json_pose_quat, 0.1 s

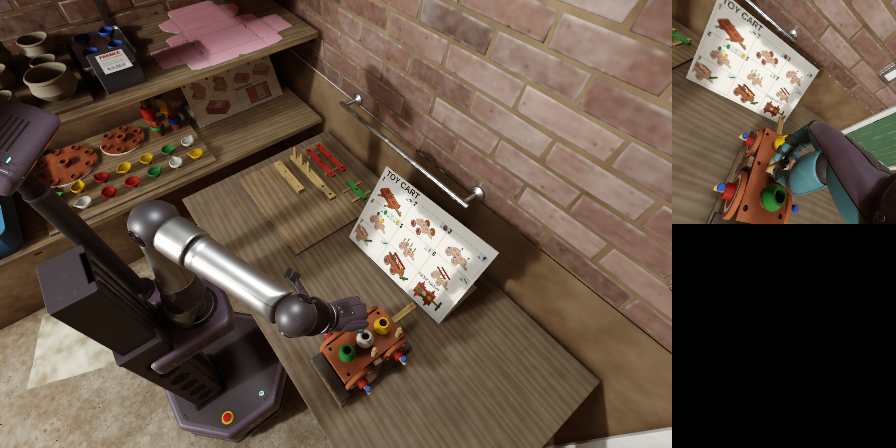R 367 -372 1039, 2 0 -100, 99 -16 2, 5, tips 16 35 124, 24 55 126, 6 56 125, -10 43 56, -22 41 51. Base. Camera 169 -610 1865, 34 48 -81, 81 -58 -1
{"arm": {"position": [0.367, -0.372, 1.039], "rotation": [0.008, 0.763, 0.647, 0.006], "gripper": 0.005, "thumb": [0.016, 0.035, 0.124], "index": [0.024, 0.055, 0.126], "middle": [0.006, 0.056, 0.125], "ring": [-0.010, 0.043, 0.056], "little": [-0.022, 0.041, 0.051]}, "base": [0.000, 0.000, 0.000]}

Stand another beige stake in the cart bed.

{"arm": {"position": [0.330, -0.428, 1.048], "rotation": [0.008, 0.763, 0.646, 0.006], "gripper": 0.000, "thumb": [0.018, 0.046, 0.121], "index": [0.022, 0.048, 0.123], "middle": [0.006, 0.052, 0.123], "ring": [-0.011, 0.042, 0.056], "little": [-0.021, 0.041, 0.052]}}
